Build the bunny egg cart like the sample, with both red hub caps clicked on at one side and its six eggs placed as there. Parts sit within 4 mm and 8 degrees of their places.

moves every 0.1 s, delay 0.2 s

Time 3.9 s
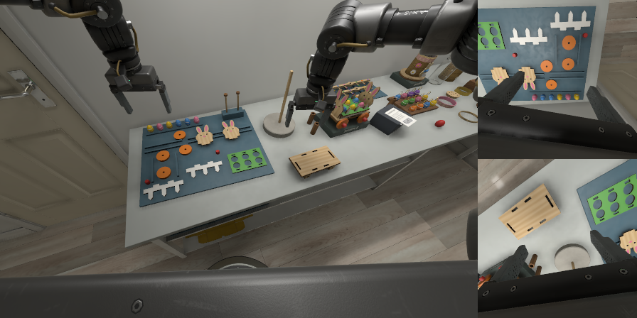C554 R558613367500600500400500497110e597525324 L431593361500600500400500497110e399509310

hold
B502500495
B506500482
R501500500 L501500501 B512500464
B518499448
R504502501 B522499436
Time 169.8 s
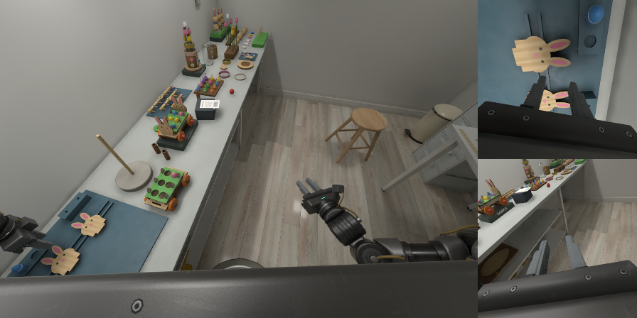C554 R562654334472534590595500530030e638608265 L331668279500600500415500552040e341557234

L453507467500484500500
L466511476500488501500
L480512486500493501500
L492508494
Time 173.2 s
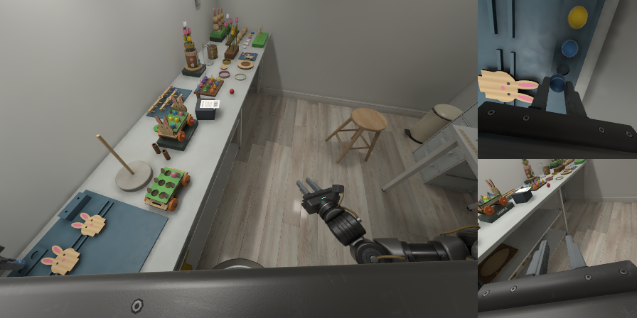C554 R562654335472534590595500530030e638608265 L318674269499600500406499535026e341558234

L559491535499512499500
L559491535500512500500
L559491534500512500500
L559491534500511500500
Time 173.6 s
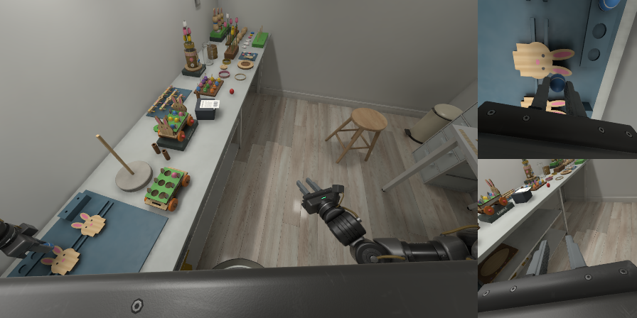C554 R562654334472534590595500530030e638608265 L341670282500600500413500550026e341558237

L560490534500512499500
L559490534500512499500e507507543
L558491535500513500500e510506549
L556491537500514500500e514504555
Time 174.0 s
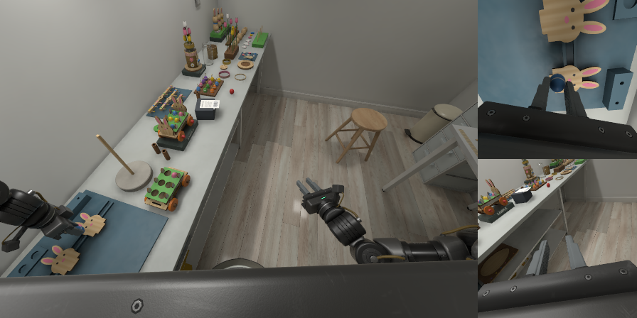C554 R562654334472534590595500530030e638608265 L364666295500600500422500563026e342561250

L553491541499518500500e519505559
L549490546499523499500
L547491551500527500500
L545491552500528500500
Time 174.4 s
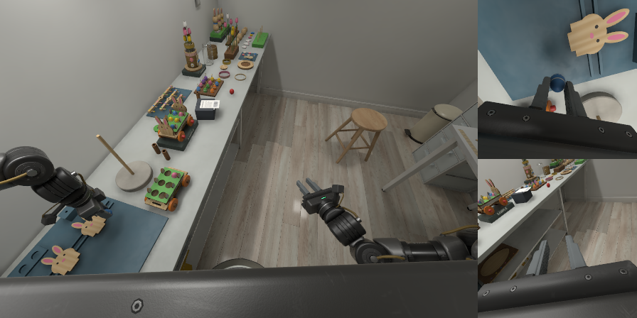C554 R562654334472534590595500530030e638608265 L384663311500600499439500579026e349563272

L544491551500528500500
L544490552500528500500
L545491552501528500500
L544491552501528500500e545494547
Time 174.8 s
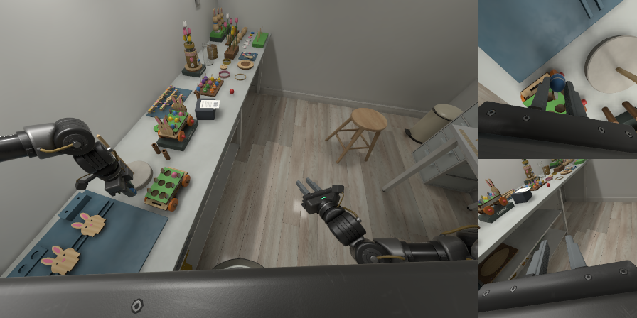C554 R562654334472534590595500530030e638608265 L402659331500600499473501596026e362564294

L542495549501527500500e547494544
L537503543500524500500
L527515531500517500500
L513524516500509500500
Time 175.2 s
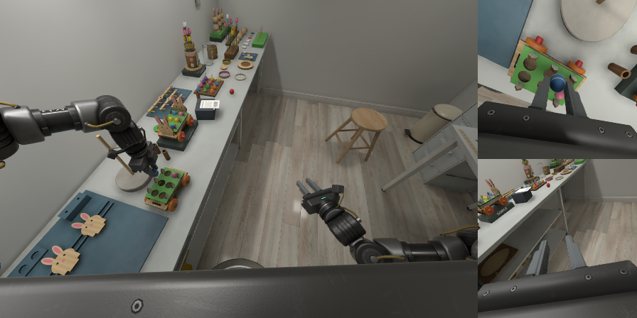C554 R562654334472534590595500530030e638608265 L418657350500600500509500600026e380562311

L503525504501503500500
L499515499
hold
hold
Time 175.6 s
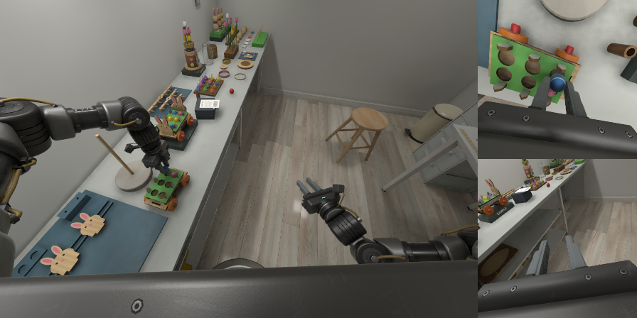C554 R562654334472534590595500530030e638608265 L422665354500600500517500599026e386567314

L500499500
hold
hold
L499506500
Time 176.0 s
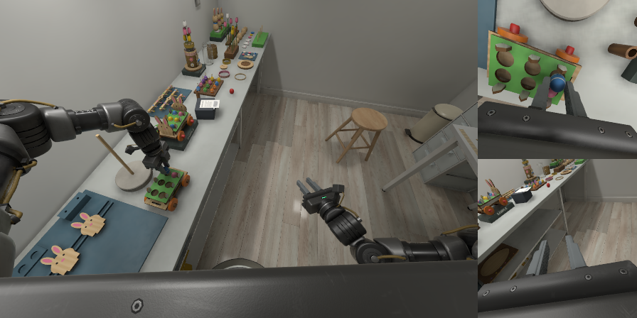C554 R562654334472534590595500530030e638608265 L421665354500600500517500599026e386567314

L499513500
L500517499
L500515500
L500509500
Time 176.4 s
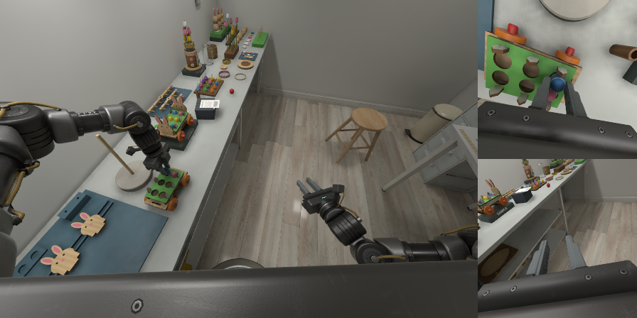C554 R562654334472534590595500530030e638608265 L421669354500600500517500599026e387569314

L499504500
hold
hold
hold
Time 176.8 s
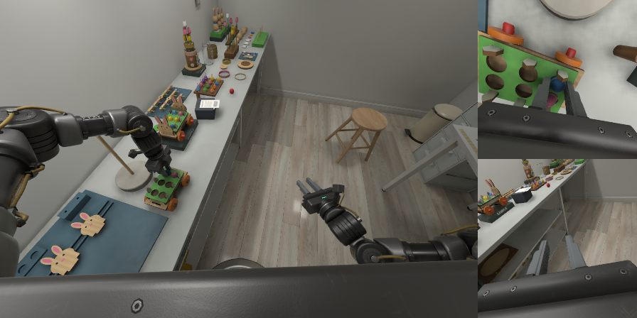C554 R562654334472534590595500530030e638608265 L421671354500600500517500599026e387571314

hold
L500500500500500500514
hold
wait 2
L500497500
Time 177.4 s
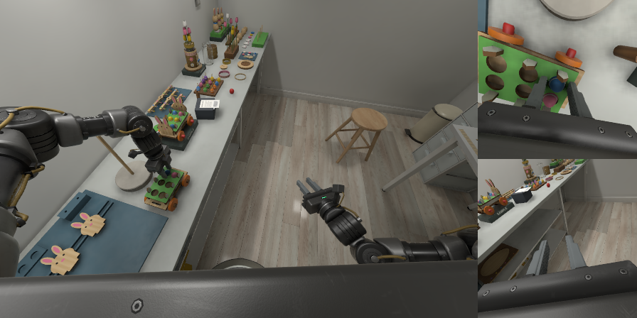C554 R562654334472534590595500530030e638608265 L421671354500600500517500599040e387571314

L500483499
L497468495500498500500
L488468479500492500500
L477479460500484500500e461485474
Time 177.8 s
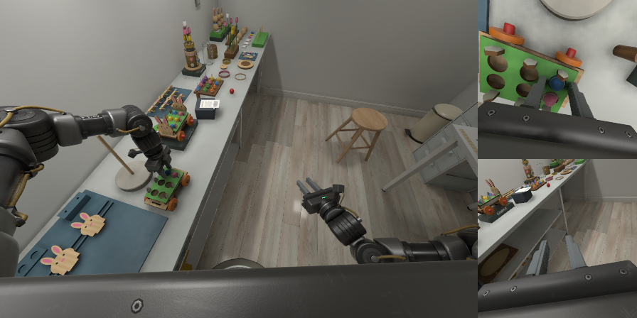C554 R562654334472534590595500530030e638608265 L421668353500600500517500599040e385567314

L468491446499479500500
L466497441500477499500
L465501440499477499500
L464501440499477500500
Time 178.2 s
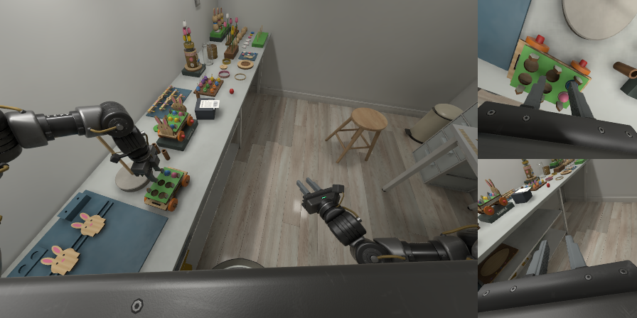C554 R562654334472534590595500530030e638608265 L412661339500600500495500600040e369564301

L459501445499479500500
L454503449500481500500
L448504454500483500500
L446505456500484500500
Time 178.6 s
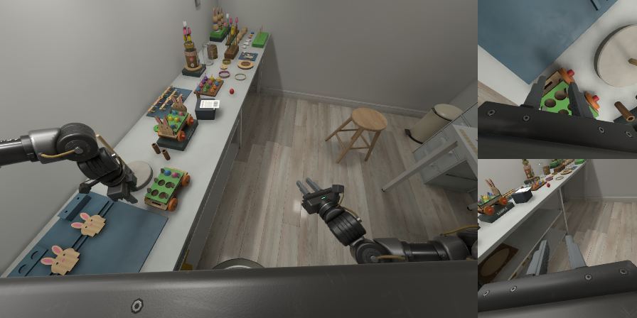C554 R562654334472534590595500530030e638608265 L397661316500600500467500594040e353564280

L445505458499485500500
L445505458499485500500
L446504458500485500500
L446505457500485500500
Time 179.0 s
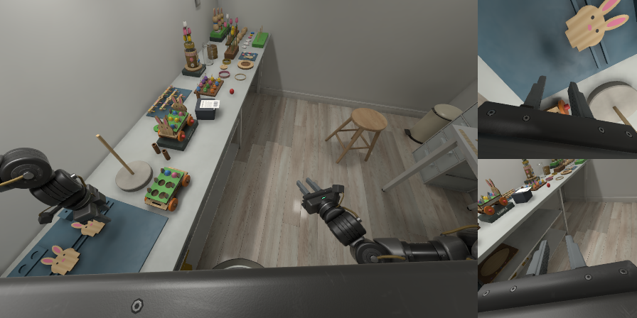C554 R562654334472534590595500530030e638608265 L377663299500600500447500585040e343562256

L446505458500485500500
L446505458500485500500
L446504458500485500500
Re500500500 L445504458500485501500e501491461
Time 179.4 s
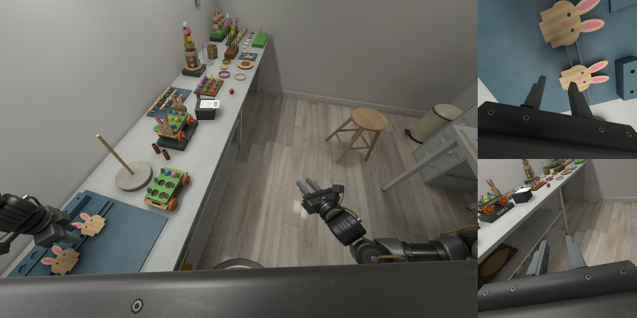C554 R562654335472534590595500530030e638608265 L356665283501600500431501572040e341557235

L445504458500485501500
L446505458500485500500
L446505457500485500500
L446505458500484500500
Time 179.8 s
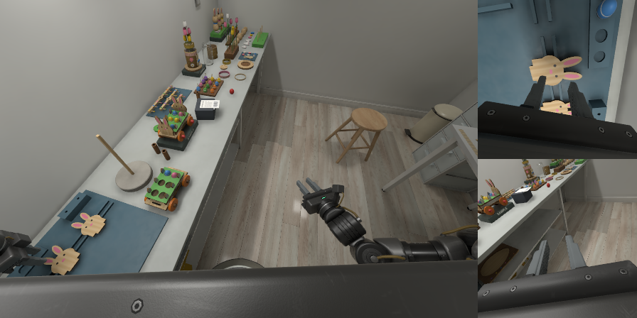C554 R562654334472534590595500530030e638608265 L335667267500600500418500557040e341554222

L446504458500484501500
L448505460500485501500
L459509468500489501500
L472513478500493500500
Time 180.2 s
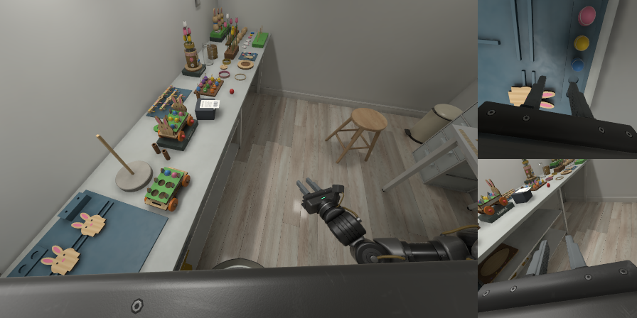C554 R562654334472534590595500530030e638608265 L314668250500600500408500539040e342553219

L486510490500496500500
hold
L500500500
hold
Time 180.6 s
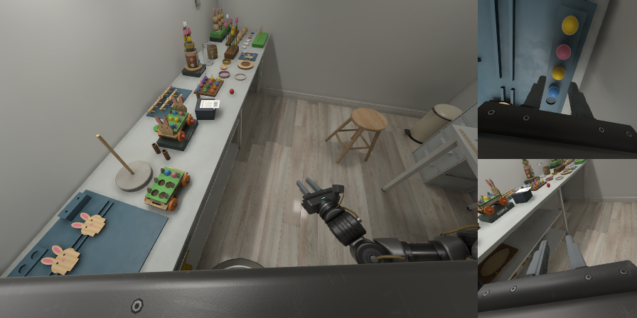C554 R562654334472534590595500530030e638608265 L304672243501600500405501530040e341555223

hold
hold
L500512500
L500522500
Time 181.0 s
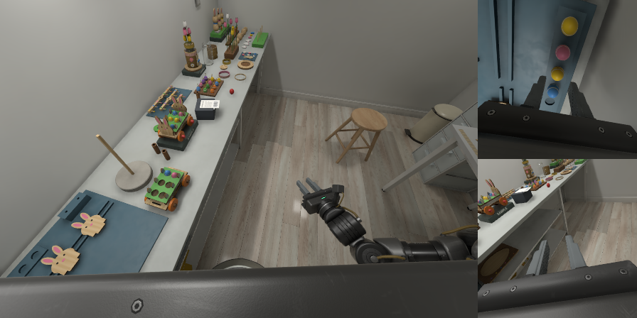C554 R562654334472534590595500530030e638608265 L304672243500600500404500530040e341555223

L500527500
L500523500
L501514499
L501505500
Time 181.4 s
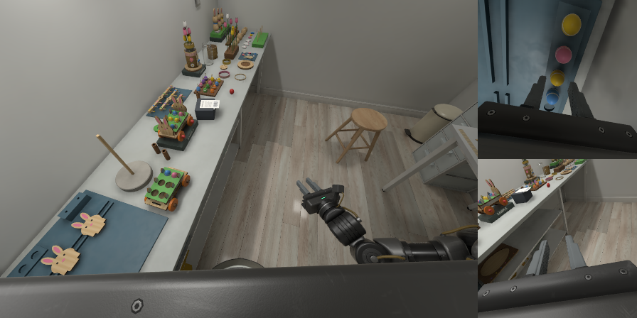C554 R562654334472534590595500530030e638608265 L304680242500600500404500530040e341559231

hold
hold
L500500500
L500500500500500500475
